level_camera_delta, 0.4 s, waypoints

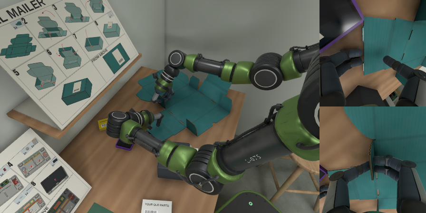R 0 702 752, -8 99 11, 78 0 62, 0, tips 0 -9 130, 12 8 131, -12 9 131. L -37 724 589, 31 90 32, 72 -44 54, 42, tips 0 31 130, 12 -29 131, -12 -29 131. Camera 740, -1 70 71, 100 1 0

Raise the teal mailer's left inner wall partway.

R500501500500500500499t500508494i500494496m500494496 L500500500500500500499t500500500i500500500m500500499
